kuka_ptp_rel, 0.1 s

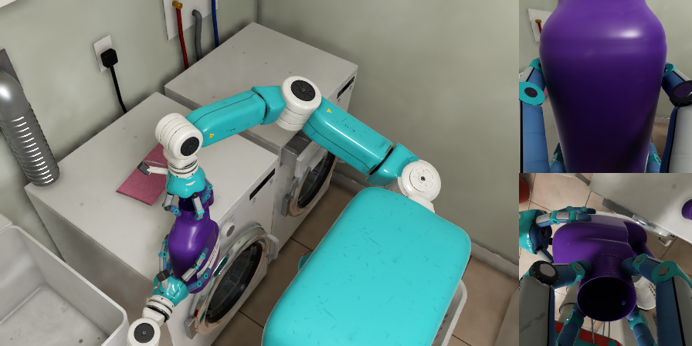R joints 109 22 -70 73 -72 99 6, 430 28 1164, -2 1 -100, -34 -94 0, 46, tips 0 -27 123, 29 0 123, 0 32 123, -30 0 123. L joints 27 50 -44 115 -48 20 -123, 415 69 1019, 26 -97 -1, -69 -19 70, 112, tips 0 61 125, 66 0 125, 0 -65 124, -66 0 124. Torso joints 480. Camera -22 452 1983, 35 -55 -76, -82 -57 4

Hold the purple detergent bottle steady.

R: GRIP(49.6)
R: SET_thumb({thumb_x 0.0, thumb_y -1.6, thumb_z 0.2})
R: SET_index({index_x 1.2, index_y 0.0, index_z 0.3})
R: SET_middle({middle_x 0.0, middle_y 1.7, middle_z 0.3})
R: SET_ring({ring_x -1.5, ring_y 0.0, ring_z 0.3})
L: GRIP(97.9)
